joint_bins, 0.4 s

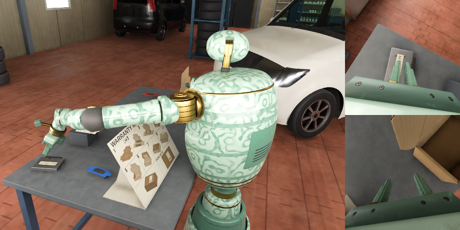R joints 44 29 -44 129 91 -148 117, 453 -152 927, 43 0 -90, 1 -100 1, 60. L joints 90 65 -102 67 83 -62 77, 573 607 880, 34 36 -87, 71 -71 -1, 12. Torso joints 306. Base. Camera -566 860 1571, 67 -61 -43, -65 -76 4

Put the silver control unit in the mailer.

128 128 128 128 128 128 128 140 127 126 129 123 134 127 124 93 128 128 128 128
